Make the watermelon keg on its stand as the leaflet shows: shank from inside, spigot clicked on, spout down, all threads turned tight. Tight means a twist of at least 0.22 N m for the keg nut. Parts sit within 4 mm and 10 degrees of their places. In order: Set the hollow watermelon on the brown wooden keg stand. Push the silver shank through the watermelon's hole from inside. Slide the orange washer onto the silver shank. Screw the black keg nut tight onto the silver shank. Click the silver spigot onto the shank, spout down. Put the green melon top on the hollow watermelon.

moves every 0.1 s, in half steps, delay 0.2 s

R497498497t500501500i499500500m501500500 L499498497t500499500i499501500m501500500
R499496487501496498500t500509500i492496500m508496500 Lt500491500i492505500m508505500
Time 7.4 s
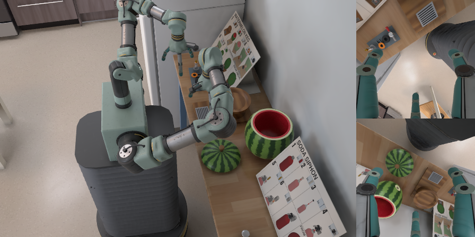C549 R526792525500600500488500599142t500418647i571541647m429541647e531750457 L494801598500600500512500401142t500582647i571459647m429459647e434744636

R504494471499492497500t500512500i490494500m510494500 Lt500488500i490506500m510506500
R512488440499482493500t500511500i491494500m509494500 L497496497t500489500i490505500m510506500
R519484405498472490500t500507499i491495499m509495499 Lt500492500i491505500m509505500
R525480377497462488500t500506500i491495500m509495500 Lt500494500i490505500m510506500
R528478361495458487500t500505500i491495500m509495500 L497496497t500495500i497502500m504502500
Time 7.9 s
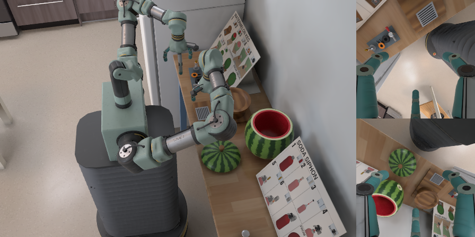C549 R528791517503600499479501598119t500432647i558534647m442534647e530748449 L494801598500600500512500401119t500568647i558466647m442466647e434744636

R529478355491456485500t500506500i490494500m510494500 Lt500495500i497502500m503502500
R529478355491456487500t500507500i491495500m509495500 Lt500499500i499501500
R528478357489454486500t500508500i496498500m504498500 Lt500497501i488507500m512507500
R529478357489454486500t500508500i497498500m503498500 Lt500499500i498501500m502501500
R530476356489456486500t500498500 Li498501500m502501500
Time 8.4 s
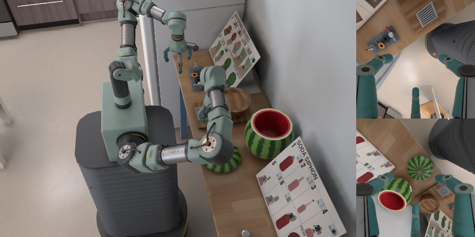C549 R534787487514599497449509585092t500442647i545526647m455526647e522744420 L494801598500600500512500401103t500562647i551471647m450471647e434744636

R529478353486456487500t500504500i488493499m512493499 Lt500498499i503498499m496498499
R529478353486456487500t500502500i499500500m501500500
R529478355484456486500t500505500i502501500m498501500 Li502499500m498499500
R529478359483456488500t500503500 Lt500499500
R527478363483458488500
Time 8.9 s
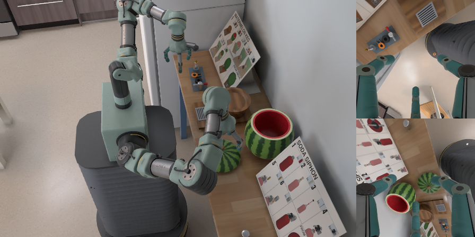C549 R542782455525597495426523563083t500447647i541524647m459524647e505745394 L494801598500600500512500401101t500559647i550471646m450471646e434744636

R524482384485464489500
R518486412488474492500
R511490448492484494500
R503494475
hold
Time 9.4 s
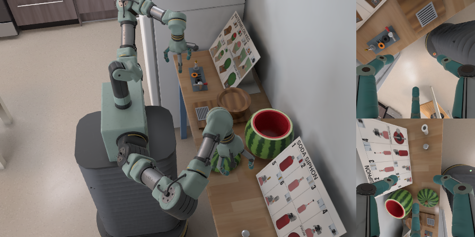C549 R547779433532594493415532542084t500449647i543525647m457525647e494749382 L493801597500600500512500401102t500558647i551471647m449471647e434744636

hold
R497498501
hold
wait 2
R496496500 L496496500
hold
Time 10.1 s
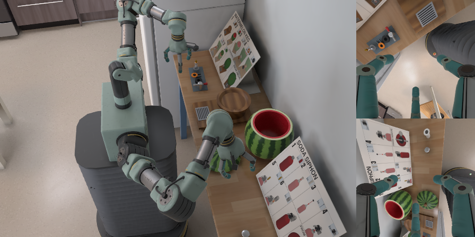C549 R547779431534594493415534539085t500449647i543525647m457525647e492749380 L494801597500600500512500401102t500558647i551471647m449471647e434744636

hold
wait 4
L497496501498498499500
L498496505497496497500
L500496511494494495500
L500496515492494494500
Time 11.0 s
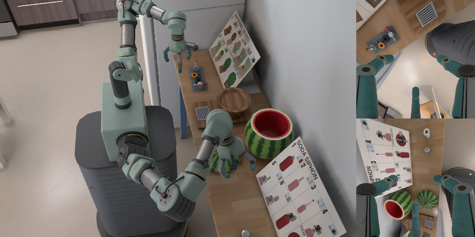C549 R547779431534594493415534540085t500449647i543525647m457525647e492749380 L493801598500600499513499401102t500558647i551471647m449471647e433745636

L501496518490492493500e482524511
L501498522488490492500e476528513
L504498524484490491500e476536515
L505500527483488490500e476546520
L507502527481488489500e478554521
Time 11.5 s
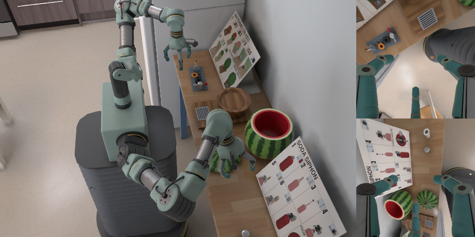C549 R547779431534594493415534540085t500449647i543525647m457525647e492749380 L494800601506600492518491402102t500558647i551471647m449471647e429751639

L509504528479488488500e479562523
L512508527477490487500e483568523
L517510525475492487500e492574523
L521512522475494487500e499580522
L527514519473496488500e511584520
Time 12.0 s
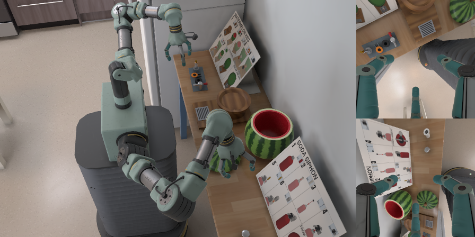C549 R547779431534594493415534540085t500449647i543525647m457525647e492749380 L497801607515596477525474407102t500558647i551471647m449471647e424765644

L534516513473496488500
L540518505473500488500e530582516
L547520497473504488500e543584513
Re502500501 L554518487474508490500e559584509
L561516477474510490500
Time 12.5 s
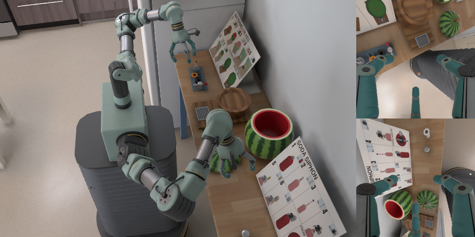C549 R547779431534594493415534539085t500449647i543525647m457525647e492749380 L505805610525587458524453415102t500558647i551471647m449471647e428784648

L570510466478514490500e585570501
L578504454480516491500e599562494
L582496445484520491500e609546488
L583488434488522492500e618528481
L581482427493524492500e622514474
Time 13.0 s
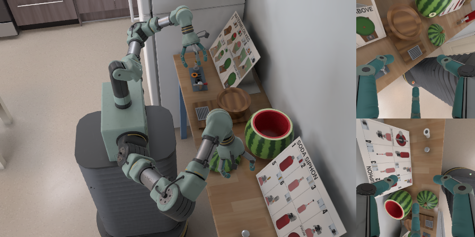C549 R547779431534594492415534539085t500449647i543525647m457525647e492749380 L519808603526577441512437423102t500558647i551471647m449471647e446798648

L581474418497526492500e624494468
L579466413501526492500e623478461
L576464409507526494500e624462453
L573462406512526497500e623446446
L571466402517526501500e617430435
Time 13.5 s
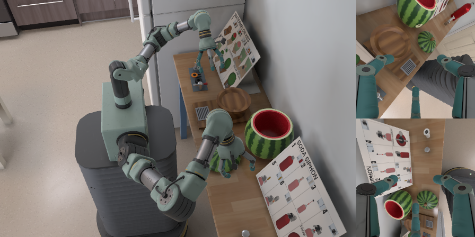C549 R547779431534594492415534539085t500449647i543525647m457525647e492749380 L537803587517573434495434425102t500558647i551471647m449471647e473796641

L567468401521526503500e613420426
L563472405524524506500e606416416
L557476414527520508500e593410411
L550480424532516508500e582410406
L543480434534514507500e568410403
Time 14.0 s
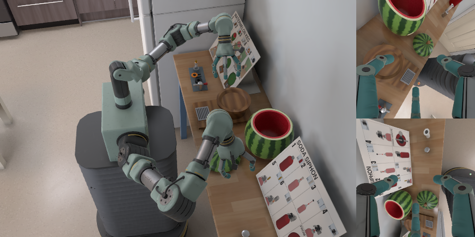C549 R547779431534594493415534540085t500449647i543525647m457525647e492749380 L552797566503582443481444419102t500558647i551471647m449471647e496779625

L538478445534510507500e559410399
R497496501 L534474454535506505500e545412402
R497496501 L532470464534502502500e535418404
L526466472533500500500e524424408
L521464479531498499500e515432413
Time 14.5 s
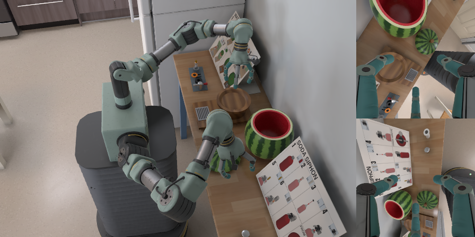C549 R547779431534594493415534540085t500449647i543525647m457525647e492749380 L561794554494593463476463410102t500558647i551471647m449471647e507764608

L518462484528498495500e510438419
L515460487527496495500e505444426
L513460491525496494500e502452433
L508462493520496494500e501460439
L506466496518496495500e500468447
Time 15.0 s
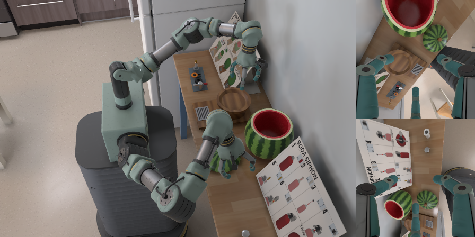C549 R547779431534594493415534540085t500449647i543525647m457525647e492749380 L567786550496599487477487404102t500558647i551471647m449471647e509746588

L503470497513496495500e497474457
L503476499511496496500
L500482500508498497500
hold
hold
